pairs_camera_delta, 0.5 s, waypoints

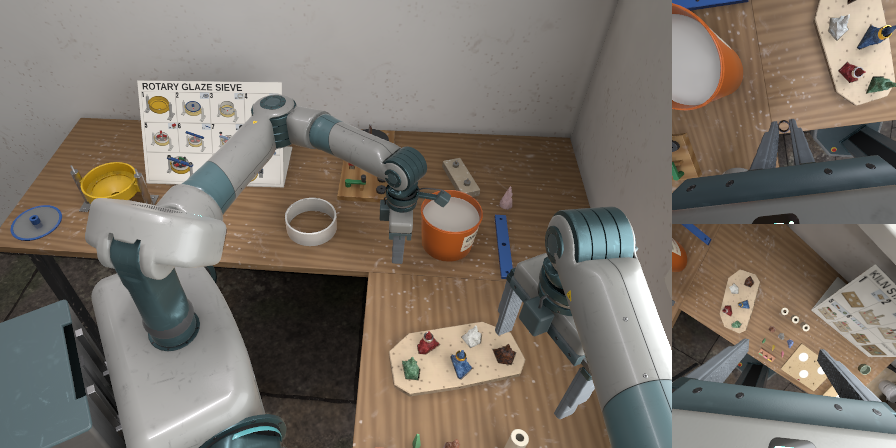R 276 198 762, 3 69 72, 38 66 -65, 128. L 143 69 1266, 3 69 72, -10 72 -68, 20. Base. Camera 1096, -3 -69 -72

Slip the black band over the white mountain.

R: position x=+0 y=+1 z=-1 | L: position x=+154 y=+121 z=-98 rotation rx=+0.2 ry=+3.9 rz=+3.7 grip=-20 | base forward=+0 left=+0 turn_left=+0.0
